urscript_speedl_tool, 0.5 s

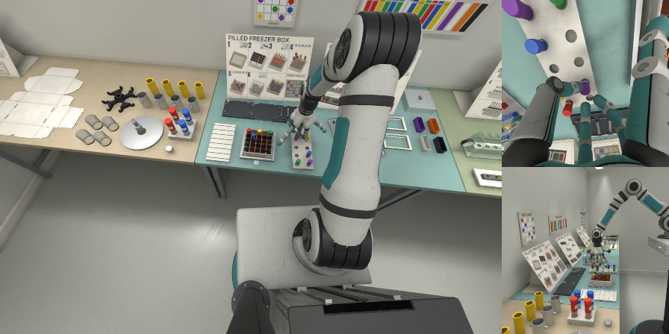R 220 782 574, 0 100 0, -31 0 95, 27, tips 0 -21 146, 110 -36 131, 13 17 147, -12 17 146, -112 -36 129. Base. Camera 855, 0 89 45, 100 0 0

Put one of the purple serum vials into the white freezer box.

speedl(in_tool([0.000, 0.000, 0.036, 0.00, 0.00, 0.00]), a=5)
rq_move(234)
set_thumb([0.000, 0.013, 0.000])
set_index([-0.003, 0.000, 0.003])
set_middle([-0.009, -0.012, 0.000])
set_ring([0.009, -0.012, 0.001])
set_little([0.000, 0.000, 0.000])
set_base([0.000, 0.000, 0.000])
